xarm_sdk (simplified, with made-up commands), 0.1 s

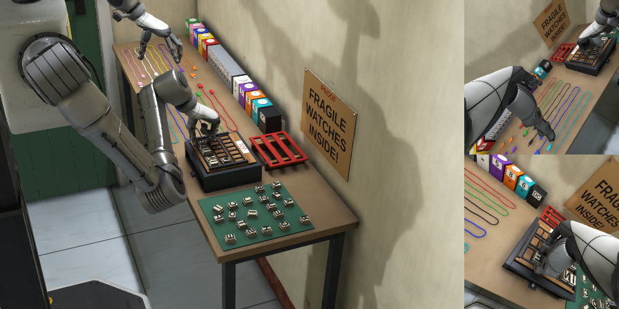R 474 65 82, -10 0 -100, 100 0 -10, 14, tips 15 30 134, 17 72 134, 7 48 67, -11 46 60. L 424 360 238, 0 0 -100, -91 42 0, 104, tips 9 10 133, 25 -112 135, 6 -113 135, -11 -113 131. Base. Camera 38 -1388 1048, 29 78 -56, 94 -34 0
right.set_servo_cartesian([474.4, 65.3, 82.2, -174.5, -0.3, 90.2])
right.set_gripper_position(117)
right.move_thumb(15.1, 29.6, 134.4)
right.move_index(16.5, 71.7, 134.2)
right.move_middle(7.2, 48.4, 67.3)
right.move_ring(-10.8, 46.5, 60.0)
left.set_servo_cartesian([424.2, 359.6, 237.8, -179.9, -0.1, -114.8])
left.set_gripper_position(850)
left.move_thumb(8.8, 9.9, 133.1)
left.move_index(24.9, -112.5, 134.9)
left.move_middle(6.5, -112.6, 135.3)
left.move_ring(-11.4, -113.2, 131.3)
base.move(0.0, 0.0, 0.0)

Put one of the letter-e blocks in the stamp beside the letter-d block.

right.set_servo_cartesian([473.5, 54.1, 103.6, -174.5, -0.2, 94.7])
right.set_gripper_position(140)
right.move_thumb(15.3, 29.4, 134.0)
right.move_index(15.7, 77.8, 135.5)
right.move_ring(-10.8, 45.8, 60.1)
left.set_servo_cartesian([424.8, 359.7, 237.6, -179.9, 0.0, -114.8])
base.move(0.2, 0.3, 0.0)
